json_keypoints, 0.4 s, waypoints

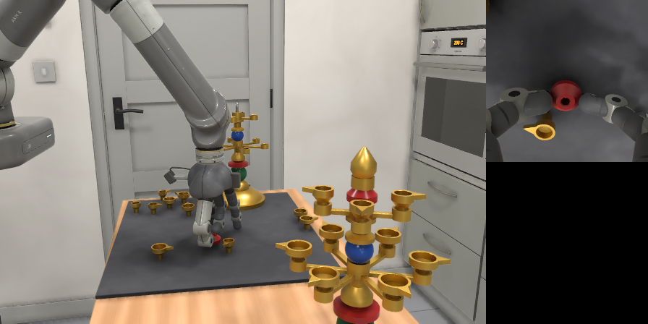R 587 -145 27, 0 0 -100, 28 96 0, 27, tips 0 -28 158, 30 104 172, 0 23 160, -30 98 175. Base. Camera 616 -1077 438, 4 97 -25, 100 -5 -2
{"arm": {"points": [586.2, -145.5, 147.4, 580.1, -167.6, 27.3, 593.4, -122.6, 27.5], "thumb": [0.0, -27.6, 158.3], "index": [30.3, 104.4, 171.7], "middle": [0.0, 22.7, 160.2], "ring": [-30.3, 97.7, 175.0]}, "base": [0.0, 0.0, 0.000]}

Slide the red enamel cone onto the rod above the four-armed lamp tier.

{"arm": {"points": [587.1, -144.7, 163.6, 583.0, -159.8, 43.5, 591.9, -129.1, 43.6], "thumb": [0.0, -19.4, 154.6], "index": [30.3, 98.6, 175.1], "middle": [0.0, 11.2, 154.6], "ring": [-30.3, 94.6, 176.6]}}
